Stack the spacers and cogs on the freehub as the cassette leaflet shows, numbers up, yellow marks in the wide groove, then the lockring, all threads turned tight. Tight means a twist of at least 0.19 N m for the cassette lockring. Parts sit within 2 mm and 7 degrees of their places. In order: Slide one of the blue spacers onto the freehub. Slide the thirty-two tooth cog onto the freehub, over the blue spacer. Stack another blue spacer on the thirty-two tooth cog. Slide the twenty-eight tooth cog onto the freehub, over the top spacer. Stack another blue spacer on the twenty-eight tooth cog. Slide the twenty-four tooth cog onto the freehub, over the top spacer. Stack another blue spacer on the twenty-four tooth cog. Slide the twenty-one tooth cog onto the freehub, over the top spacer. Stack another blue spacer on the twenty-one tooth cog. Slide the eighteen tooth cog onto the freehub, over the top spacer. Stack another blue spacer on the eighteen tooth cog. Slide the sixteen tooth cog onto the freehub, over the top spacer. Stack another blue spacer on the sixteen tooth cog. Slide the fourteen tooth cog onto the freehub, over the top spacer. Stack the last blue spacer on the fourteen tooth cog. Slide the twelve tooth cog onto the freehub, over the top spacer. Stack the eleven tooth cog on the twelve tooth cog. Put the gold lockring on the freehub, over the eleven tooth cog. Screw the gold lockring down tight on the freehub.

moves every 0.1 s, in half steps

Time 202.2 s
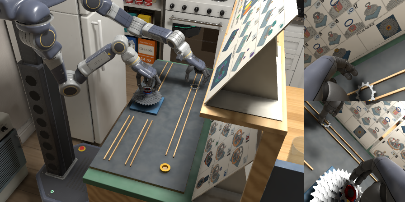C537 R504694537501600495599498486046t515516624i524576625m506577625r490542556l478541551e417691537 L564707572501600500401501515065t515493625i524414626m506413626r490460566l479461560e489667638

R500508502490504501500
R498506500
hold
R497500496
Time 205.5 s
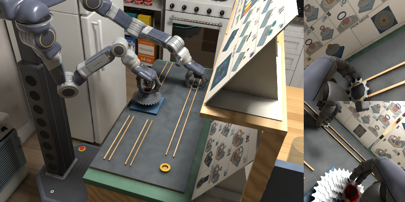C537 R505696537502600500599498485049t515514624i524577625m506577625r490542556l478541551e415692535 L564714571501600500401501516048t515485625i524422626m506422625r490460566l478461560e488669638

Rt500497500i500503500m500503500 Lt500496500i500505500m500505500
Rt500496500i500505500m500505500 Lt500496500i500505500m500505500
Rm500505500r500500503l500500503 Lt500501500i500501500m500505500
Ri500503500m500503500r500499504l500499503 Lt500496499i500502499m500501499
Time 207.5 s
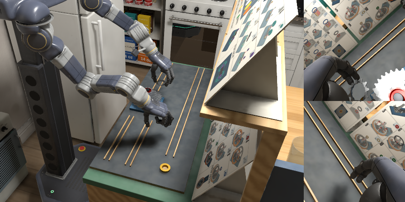C537 R514701479501600501599499515056t515511624i524582625m506582625r490541566l479539559e441685524 L517692544502600499410502544042t515483624i524425625m506426625r490458556l478458551e490670631

R514518393498484500500 L413496453500516502500r500498499e511500461
R515516395498484500500 L432506461500514500500e504504468
R515516395498484500500 L453512474500508500500
R513518395498484500500 L475508489500504502500
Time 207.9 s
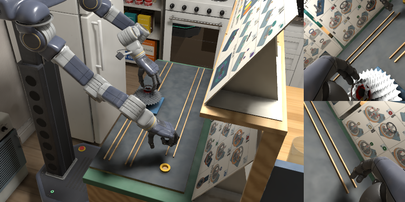C537 R518705456500600500596500528056t515511624i524582625m506582625r490541566l479539559e453676509 L504693536501600499414502551042t515483624i524425625m506426625r490457556l478458551e491671624

R513518401498486500500
R510512423498490500500
R507506448498492498500 L498498502
R501502476
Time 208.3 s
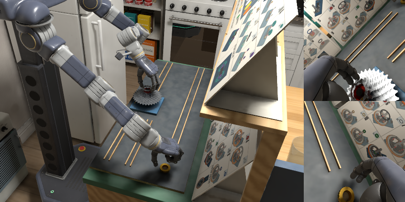C537 R520708440500600500593500536056t515511624i524582625m506582625r490541566l479539559e458668492 L504693536501600499414501552042t515483624i524425625m506426625r490457556l478458551e491671624

hold
hold
R499498504
L500500502
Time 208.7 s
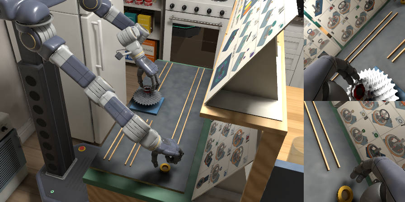C537 R520708440501600500594500535056t515511624i524582625m506582625r490541566l479539559e457668491 L504693536501600499414501552042t515483624i524425625m506426625r490457556l478458551e491671623

L501504504494496503500
L503508506487494506500
L501508506
L499506504
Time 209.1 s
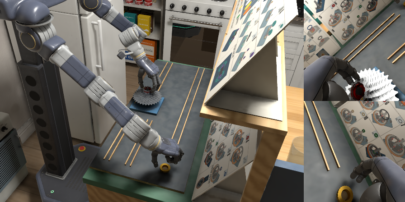C537 R520708440501600500594500535056t515511624i524582625m506582625r490541566l479539559e457668491 L505695537498600493413501550042t515483624i524425625m506426625r490457556l478458551e488674627

hold
L498500500498498500500
hold
L496500499500498500500
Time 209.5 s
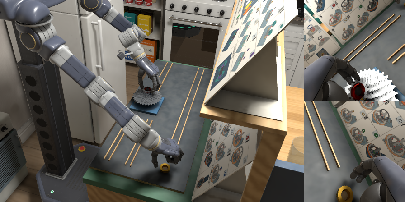C537 R520708440501600500594500535056t515511624i524582625m506582625r490541566l479539559e457668491 L505695537498600493413502549042t515483624i524425625m506426625r490457556l478458551e487674627

L496500499504500497500
L498500500507504495500
L498500500509502495500
L498498500507498495500
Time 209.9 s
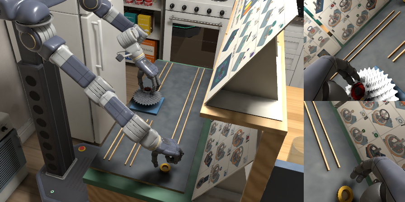C537 R520708440501600500594500535056t515511624i524582625m506582625r490541566l479539559e457668491 L504695536501600498413502549042t515483624i524426625m506426625r490457556l478458551e489673625

L498500500504498497500
L500500502504500499500
hold
L498500502
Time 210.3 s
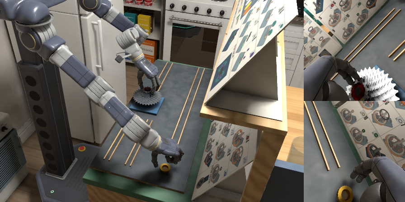C537 R520708440501600500594500535056t515511624i524582625m506582625r490541566l479539559e457668491 L505695536502600500413502549042t515483624i524426625m506426625r490457556l478458551e490672623

hold
hold
R500510502502500502500 Lt502485498i499507499m500506498
R500522500t500503500i500497500m500497500e502496496 Lt502482497i499509499m500508498
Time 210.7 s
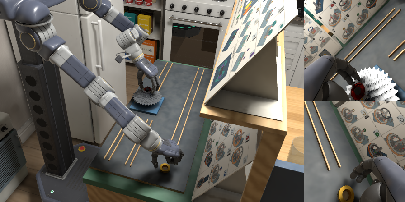C537 R521710440499600500594500535056t515511624i524581625m506582625r490541566l479539559e457668491 L504696537502600500413502549042t516483624i524426625m506426625r490457556l478458551e490672623

R498526500t500505500m500498500r500500499e500498498
R498522502t500503500m500497500r500499500 Lm500508497
R498516502t500506500i500497500m500497500r500500499
R498508502t499500500i500499500m500499500r500499500
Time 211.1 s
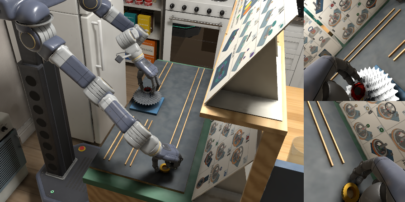C537 R521714440499600500594500535047t515517624i524578625m506578625r490540566l479539559e457668491 L505696536502600500413502549042t516483624i524426626m506426625r490457556l478458551e490672623

R498502502t500499500i500501500
Ri500501500
Rt500504500i500495500m500496500 Lt501486498i499507499m500506499
Ri500495500m500495500r500501500 Lt500495500i500502500m500502500
Rt500505500i500495500 Lt500501500i500499500m500499500
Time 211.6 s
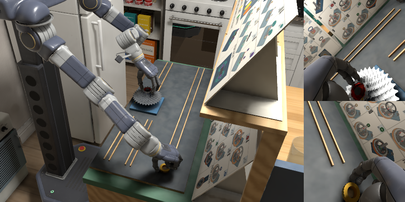C537 R521715440500600500594500535042t515518624i524575625m506575625r490540566l479539559e457668491 L504696536502600500413502549042t516483625i524425626m506426625r490457556l478458551e490672623

Rt500504500i500495500m500495500 Lt500502500i500498500m500498500
Rt500504500i500495500m500495500 Lt500503500i500497500m500497500
Rt500504500i500495500m500495500 Lt500504500i500496500m500496500
Rt500499500i500499500m500498500 Li500495500m500495500r500502504l501502502
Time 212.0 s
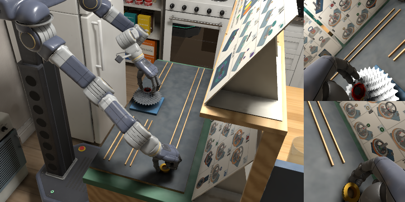C537 R521715440500600500594500535035t515521625i524570626m506571625r490540566l479539559e457668491 L504696536502600500413502549049t516486625i524422626m506423625r490457556l478458551e490672623

Rt500506499i499497499m500498499r500500499 Lt500501500l501502505
Rt501513497i499494498m500495498r500500497l500500497 Lr500502507l500501504
Rt501519495i499492498m500493497 Li499500500r500500504l500501503
R498496502r500500497 L500496502r500500502l500500502
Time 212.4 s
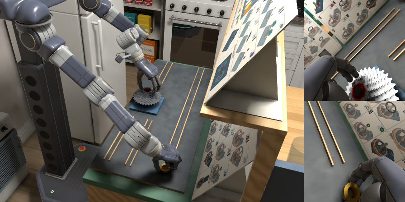C537 R521715440500600500594500535033t515522624i524570625m506570625r490540564l479540557e457668491 L504696536502600500413502549053t516487625i524419626m506419625r490459562l478460555e490672623

R498482504t501517496i499491498m500492498r500500497l501500498 L499482504t499500500r500500502
R499468506500498500500l501501498 L501468510r500500502l500500502e516484498
R497466520500490500500r500500497l501501498 L508468535500498500500e507488521
R493468539500480500500r500500497l500500498 L518478561500494500500r500500502l500500502e490498549
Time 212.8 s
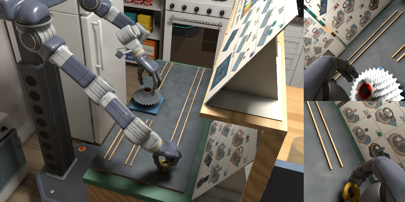C537 R520710440500600501593500537032t515523624i524570625m506570625r490540561l479540555e458668492 L505691538502600500413502549053t515487625i523419626m506419625r490459564l478461557e492670625

R488472559500472500500 L528484584500492500500e475504571
R487476571500466500500r500501497l500500498 L530488597500492502500l501500501e465504582
R486480575500464500500 L530490601500492502500r500501501e457504583
R487480573500462500500 L530488599500492500500e450502578
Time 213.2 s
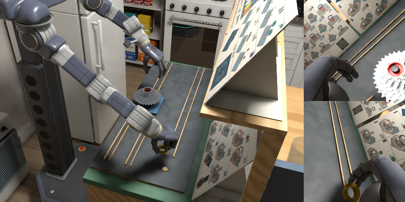C537 R518704456500600500580500560032t515523624i524570625m506570625r491541557l479540552e458670498 L512688560502600500410502543053t515487625i523419626m506419625r490459566l479461559e484671642

R487480573502462500500r499501499l500501499 L532488599502492500500e446498572
R487480571502462500500 L532490599502492502500e443496567
R487480571500464500500 L532490599500492502500e442496561
R487482571500464500500m500491497r500501499l500501499 L530488595500492500500e445494551
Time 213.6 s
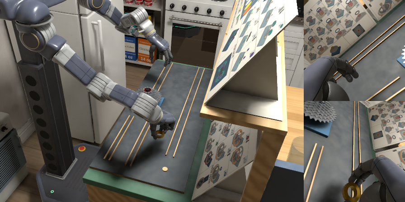C537 R515700471500600499560500580032t515523624i524570625m506570625r490542557l479541552e457672504 L519685582501600500407501538053t515487625i523419626m506419625r490460566l479461559e470671657

R488484559502470500500 L524490578500494500500e457494537
R493486541502478500500e485514488 L517492559500494500500e471494524
R493488535500482500500e465526457 L514494548
R491490539502478500500e460524449 L514494546502496500500
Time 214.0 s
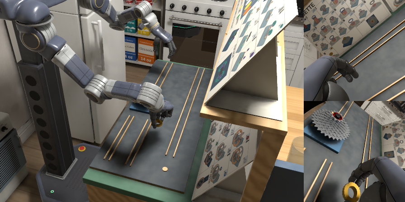C537 R514697483500600499543501590032t515523624i524570625m507570625r490542556l478542551e453676502 L524684596501600499406501534053t515487625i523419626m506419625r490460566l479461559e461670664

R489486555502472500500e465516445 L513494544502496502500
R485482567502466500500e470508448 L509494537500496500500
R485482573502464500500e482498455 L505496521
R487482573502464500500e494492465
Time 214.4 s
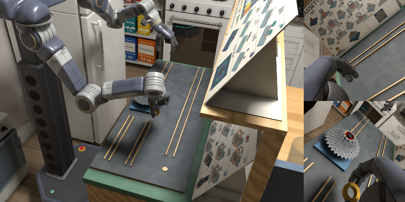C537 R511694497500600499519501598032t515523624i524570625m507570625r490542556l478542551e447678492 L527683604500600500405500531053t515487625i523419626m506419625r490460566l479461559e458669666

R487480571502464500500e504486472
R487480571502464500500e511482479
R487480571502464500500e518480486
R487482573502462500500e521478493
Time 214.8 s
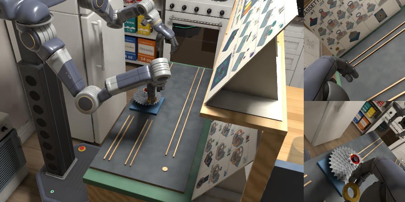C537 R508690513500600499491501600032t515523624i524570625m507570625r490542556l478542551e449675487 L527683604500600500405500531053t515487625i523419626m506419625r490460566l479461559e458669666

R487488573502462500500e523476493
R487498571502464500500e523474495
R487508569502464500500e523476497
R488514563502466498500e524476499
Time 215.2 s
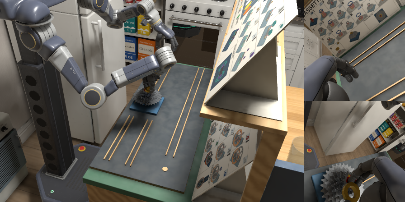C537 R506689529499600499463500593032t515523624i524570625m507570625r490542556l478542551e454669486 L527683604500600500405500531053t515487625i523419626m506419625r490460566l479461559e458669666

R490514547500474498500e518478498
R492508531500484500500e514482500
R494502513e508490499
hold
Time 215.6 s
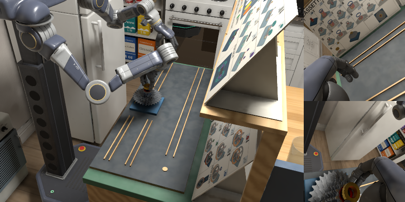C537 R504691537499600499450501587032t515523624i524570625m507570625r490542556l478542551e457666486 L527683604500600500405500531053t515487625i523419626m506419625r490460566l479461559e458669666

R498498498t502516496m499491497r500501500
hold
hold
hold
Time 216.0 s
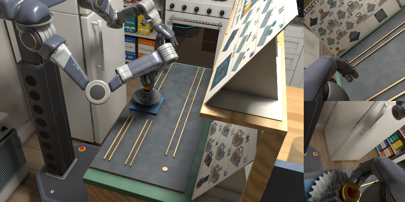C537 R505691537500600499451500587032t516523624i524570625m506570625r490543556l478542551e457666486 L527683604500600500405500531053t515487625i523419626m506419625r490460566l479461559e458669666

hold
hold
R495504495502500498500
R495508493t501518496i499490498e493500489
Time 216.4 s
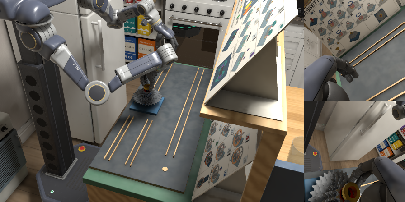C537 R504692536500600500451500587032t516523624i524570625m506570625r490543556l478542551e456666486 L527683604500600500405500531053t515487625i523419626m506419625r490460566l479461559e458669666

R495508495e497496490
R496506498
hold
R498502500500502500500
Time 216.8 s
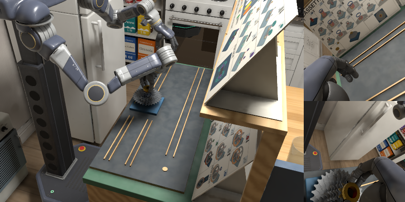C537 R504694536500600500451500587032t516523624i524569625m506570625r490543556l478542551e456666484 L527683604500600500405500531053t515487625i523419626m506419625r490460566l479461559e458669666

R500500500500518500500
R500498500500542500500
R500498502498572500500
R500500500498598500500
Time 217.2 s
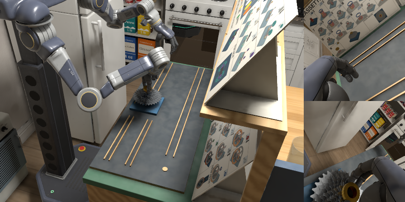C537 R504694536500600499490501600032t516522624i525569625m506570625r490543556l478542551e450671483 L527683604500600500405500531053t515487625i523419626m506419625r490460566l479461559e458669666

R500500500500610500500
R500500500500612500500
R500500500500612500500
R500500500500610500500
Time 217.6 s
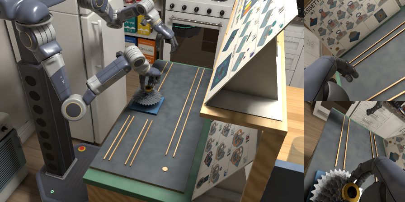C537 R504694536499600500569500573032t516522624i524569625m506569625r490543556l478542551e433684486 L526683604500600500405500531053t515487625i523419626m506419625r490460566l479461559e458669666

R500500500498610500500
R500500500498612500500
R498500500498612500500
R498500500498612500500e536494531
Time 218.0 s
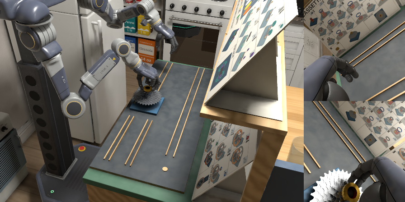C537 R505694536500600501600500496032t515522624i524568625m506569625r490543556l478542551e429689496 L527683604500600500405500531053t515487625i523419626m506419625r490460566l479461559e458669666

R498500500498612500500
R498500500498606502500
R498498500498576502500
R500498502498546500500e518496549
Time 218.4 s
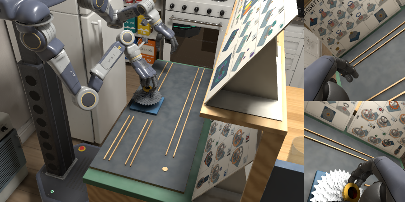C537 R505693536501600501576500435032t514522624i524568625m506569625r490543556l478542551e440686504 L527683604500600500405500531053t515487625i523419626m506419625r490460566l479461559e458669666

R500496502500532500500e490512577 L496498498
R498498500500528502500e478514590
R498498500498528502500t505520495i498493498e481506584
R498498500498528502500e486498575
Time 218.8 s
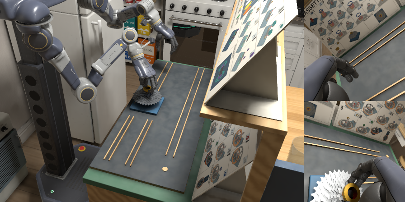C537 R505693536501600501560500420032t514522624i524568625m506569625r490543556l478542551e436688521 L526683604500600500405500531053t515487625i523419626m506419625r490460566l479461559e458669666

R498498500498528502500e489492569
R498498500500534500500e491486571
R498498500500546500500e495476588
R498498500500556500500e499462599
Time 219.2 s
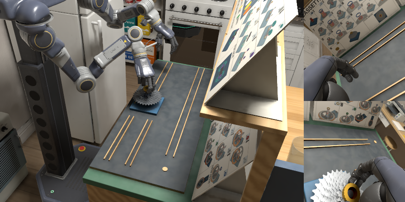C537 R505694536501600501532500405032t515522624i523568625m505569625r490543556l478542551e433685537 L526683604500600500405500531053t515487625i523419626m506419625r490460566l479461559e458669666

R498498502500560502500e506452596
R500498500500570502500e516432599
R500498500500588500500e529402605
R498498502498578500500t502511498i500496499m500496498e532402583
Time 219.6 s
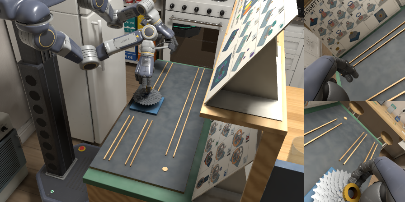C537 R505694536501600500475500403032t514522624i523569625m505570625r490543556l478542551e436671559 L526683604500600500405500531053t515487625i523419626m506419625r490460566l479461559e458669666

R498498504500540500500t501501500i500499500m500499500e521440543
R498498502500510500500t500498500i500501500m500501500
R498498502500496500500t501497500i499502500m500502500e497490510
R498498504502470500500t501499500i500501500m500501500e476500515
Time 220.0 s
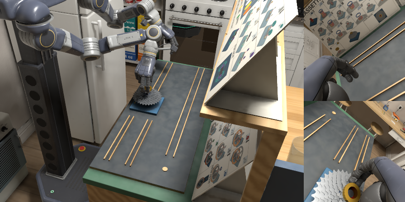C537 R505694536501600500469500405037t514520624i523571625m505572625r490543556l478542551e438663565 L527683604500600500405500531053t515487625i523419626m506419625r490460566l479461559e458669666

R498500502502426500500t501498500i500502500m500502500
R498500500500396500500t500497500i500505500m500504500r500499502l500499501e423560490
R498500500500386500500i500506500m501505500r500500504l501498505
R498500500500386500500i500504500m501505500r500499504l500498504
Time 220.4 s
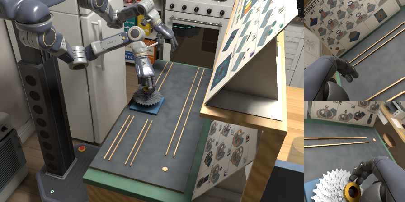C537 R505694537500600501545501411044t514517624i523576625m506576625r490543559l479540553e423674563 L526683604500600500405500531053t515487625i523419626m506419625r490460566l479461559e458669666

R498498498500386500500i500501500m501501500r500498506l501498504
R496498498500386500500r500498505l500499504
R496500499500386498500t501500500r499500503l500499504
R496500499502386500500r500500502l500500503e508524457
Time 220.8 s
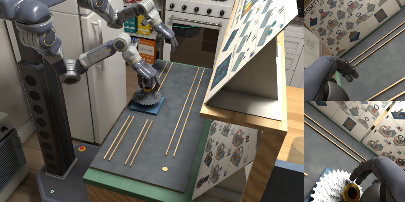C537 R505694537500600500597500477045t515517624i523577625m506577625r490541564l478539558e415685551 L527683604500600500405500531053t515487625i523419626m506419625r490460566l479461559e458669666

R496500499502386500500r500500502
R498500498502386500500
R498500498502384500500e577486482
R498500500502384500500
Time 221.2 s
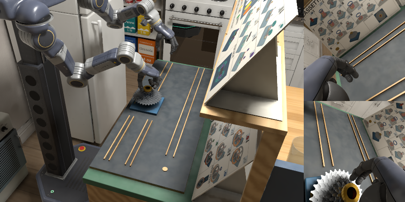C537 R505694537500600499580501560045t515517624i523576625m506577625r490541566l478539559e426685545 L527683604500600500405500531053t515487625i523419626m506419625r490460566l479461559e458669666

R498500500502384500500
R498496498502402500500e579478454
R499494496502436500500e544502423
R497498496502460502500e520516406
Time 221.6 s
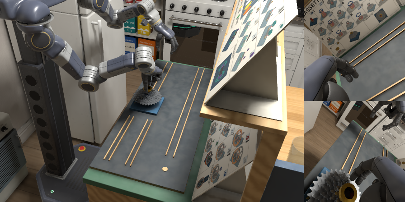C537 R505693537501600499529501596045t515517624i523576625m506577625r490541566l478539559e441682534 L527683604500600500405500531053t515487625i523419626m506419625r490460566l479461559e458669666

R492502497502470502500e513514411
R494502499502472502500e514506425
R496502499502470502500e516496436
R498500498502470500500e518490442
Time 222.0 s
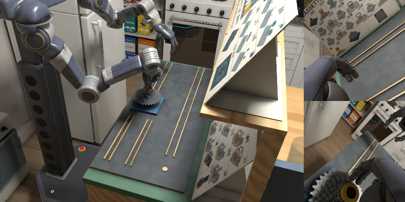C537 R505694537500600500509500600045t515517624i523576625m506577625r490541566l478539559e444684517 L526683604500600500405500531053t515487625i523419626m506419625r490460566l479461559e458669666

R498498498500470500500e519488446
R498498500500456500500e529476433
R498498500502440500500e540460420
R498500498502432500500e546444421
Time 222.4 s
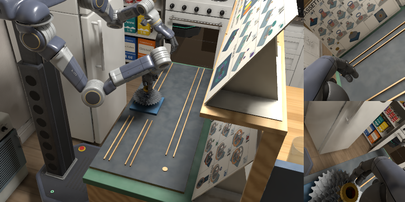C537 R505694537500600500468500595045t515517624i523576625m506577625r490541566l478539559e450679502 L527683604500600500405500531053t515487625i523419626m506419625r490460566l479461559e458669666

R496500498500422500500e553426430
R496498499500412500500e564406442
R496498498502420500500t500505500i500495500m500495500e559406461
R499498496502456500500
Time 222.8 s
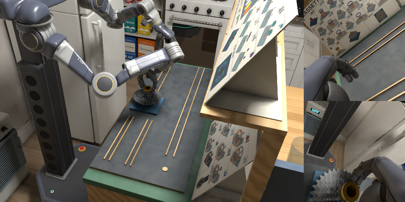C537 R505694536500600499421500561041t515519624i523574625m506574625r490541566l478539559e463660490 L527683604500600500405500531053t515487625i523419626m506419625r490460566l479461559e458669666

Ri500495500m500495500
Rt500504500i500499500m500495500
R496500499500500500500t500504500m500495500
Rt499500500i500498500m500499500
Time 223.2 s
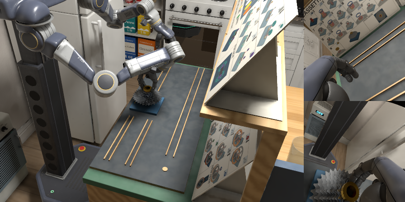C537 R505694537500600500420500560035t515522625i524573626m506571626r490541566l478539559e463659490 L526683604500600500405500531053t515487625i523419626m506419625r490460566l479461559e458669666

Rt500507499i500495499m500497499r500500499l500500499
Rt501515496i499492498m500494497r500500497l501500497
Rt502519495i499491498m500492497
Rt501514497i499493499m500494498r500500497
